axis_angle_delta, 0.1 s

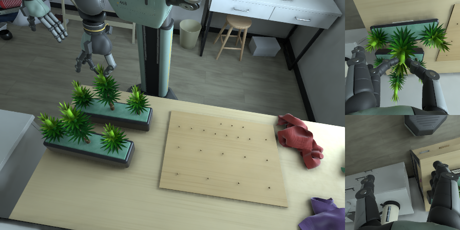R 371 -319 252, 0 0 -100, 0 100 0, 126, tips 0 -75 145, 23 74 147, 0 74 147, -23 74 147. L 539 55 305, 15 -2 -99, 0 100 -2, 13, tips 0 15 144, 23 -87 141, 0 -16 146, -23 -78 145. Base. Camera 941 411 805, -54 -11 -84, -31 95 8

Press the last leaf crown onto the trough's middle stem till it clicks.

right position: 0.0 0.0 0.0; thumb: 0.0 0.0 0.0; index: 0.0 0.0 0.0; middle: 0.0 0.0 0.0; ring: 0.0 0.0 0.0
left position: -0.8 0.0 0.2; gripper: 2.0; thumb: 0.0 0.6 0.0; index: 0.0 -0.2 -0.2; middle: 0.0 -0.5 0.0; ring: 0.0 -0.4 -0.2
base: 0.0 0.0 0.0
